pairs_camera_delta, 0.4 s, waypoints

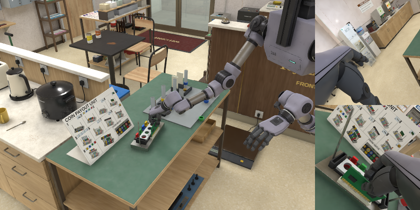R -16 118 1700, -2 84 54, -96 -16 22, 0, tips 15 41 124, 21 55 125, 5 53 126, -12 43 56, -28 41 50. L 405 155 1136, -29 86 41, 85 4 53, 96, tips 15 12 123, 26 -105 124, 5 -106 125, -16 -106 122, -40 -102 103. Base. Camera 1116, -3 -84 -53

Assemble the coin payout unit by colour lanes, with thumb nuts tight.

R: position x=+0 y=+2 z=+3 grip=+1 thumb thumb_x=+4 thumb_y=+30 thumb_z=-15 index index_x=-1 index_y=-16 index_z=-8 middle middle_x=+0 middle_y=-16 middle_z=-9 ring ring_x=+0 ring_y=+0 ring_z=+0 little little_x=+0 little_y=+0 little_z=+0 | base forward=+0 left=+0 turn_left=+0.0
